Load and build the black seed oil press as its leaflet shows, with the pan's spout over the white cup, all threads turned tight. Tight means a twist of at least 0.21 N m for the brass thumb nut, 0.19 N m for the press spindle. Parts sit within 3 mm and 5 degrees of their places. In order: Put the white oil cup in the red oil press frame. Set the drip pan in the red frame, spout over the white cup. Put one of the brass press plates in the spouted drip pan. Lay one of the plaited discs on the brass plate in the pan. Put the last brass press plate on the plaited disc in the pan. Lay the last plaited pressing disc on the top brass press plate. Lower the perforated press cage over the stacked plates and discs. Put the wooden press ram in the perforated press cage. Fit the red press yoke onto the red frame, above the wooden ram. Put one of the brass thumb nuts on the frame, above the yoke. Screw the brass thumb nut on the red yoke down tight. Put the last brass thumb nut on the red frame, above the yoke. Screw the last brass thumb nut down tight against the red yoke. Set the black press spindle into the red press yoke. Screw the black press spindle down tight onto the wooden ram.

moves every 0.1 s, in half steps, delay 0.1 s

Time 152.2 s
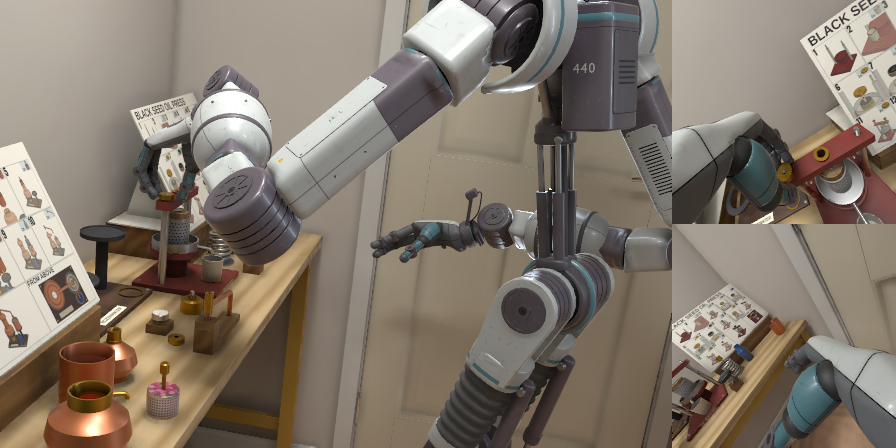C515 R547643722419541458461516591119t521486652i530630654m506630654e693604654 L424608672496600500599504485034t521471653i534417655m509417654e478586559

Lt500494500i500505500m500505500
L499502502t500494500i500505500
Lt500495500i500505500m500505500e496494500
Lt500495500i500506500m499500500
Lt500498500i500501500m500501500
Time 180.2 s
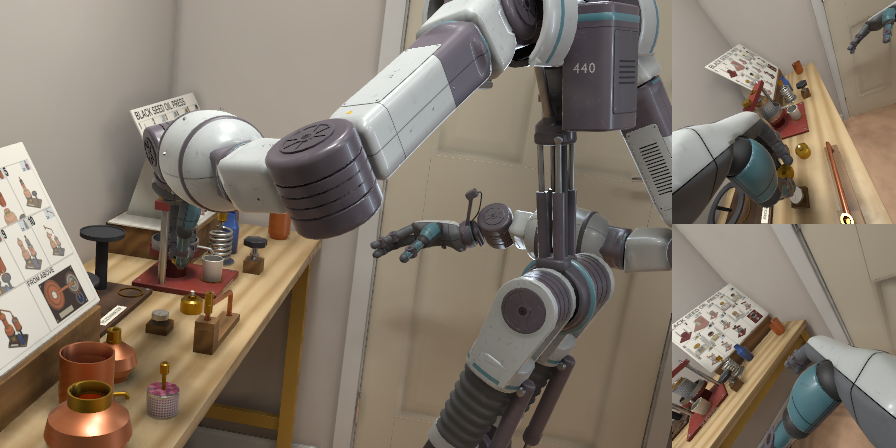C515 R547643722419541459461516591119t521486652i530630654m506630654e693604654 L441623621501600500521500402020t522463653i534424655m508423655e502556499

L491462556500464500500
L493464557502462501500
L492468559502462501500
L492470559499464502500
L492472559499464502500e484568570
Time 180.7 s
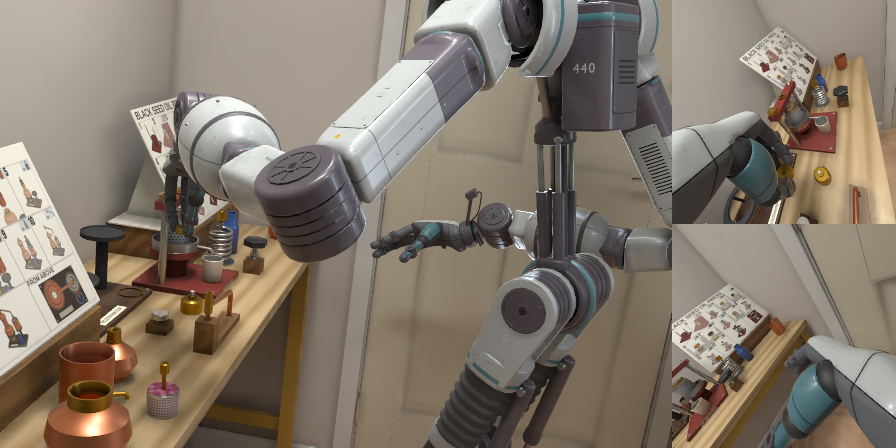C515 R547643722419541459461516591119t521486652i530630654m506630654e693604654 L439613635501600500553500415020t522463653i534424655m508423655e498568509

L492472559500464500500
L493476560500464500500
L492476561499464502500
L492478561499464502500
L492478561500464500500
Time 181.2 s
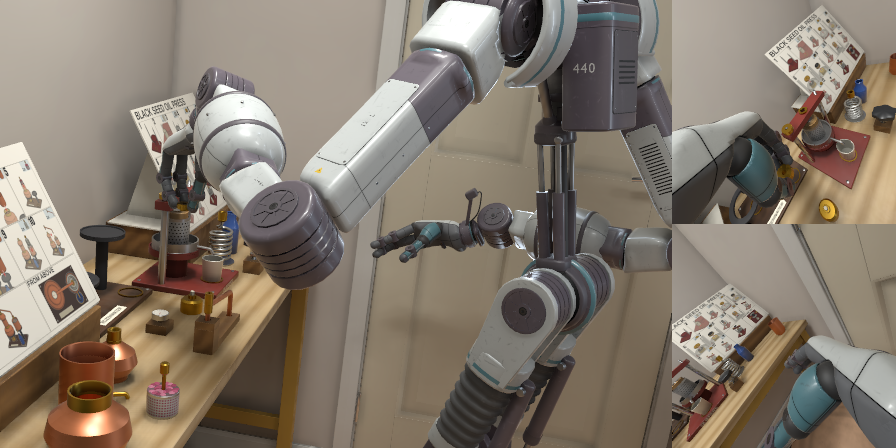C515 R547643722419541459461516591119t521486652i530630654m506630654e693604654 L436606651500600500578500438020t522463653i534424655m508423655e493584530

L491480563500464500500
L490482565499464502500
L492484566499462502500
L491484567500462500500
L492486570498464499500
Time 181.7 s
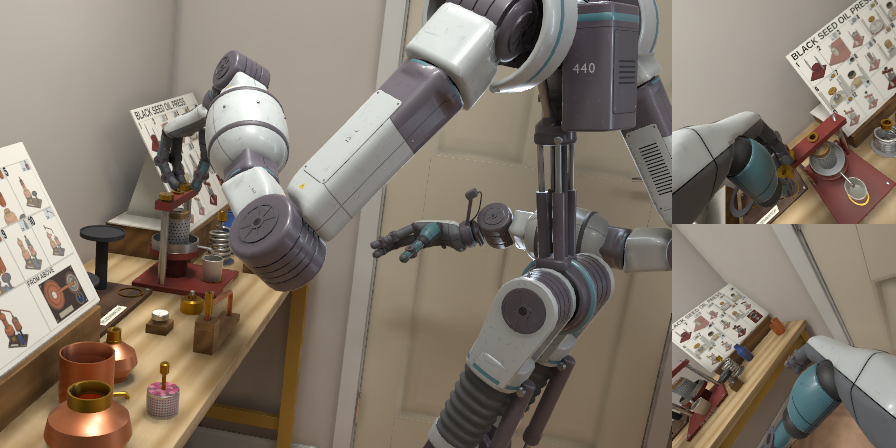C515 R547643722419541459461516591119t521486652i530630654m506630654e693604654 L434600668500600501595500468020t522463653i534424655m508423655e488595559

L490486572497464501500
L490488576497464501500
L490490581499464502500
L491492579499466502500
L493496564500474500500
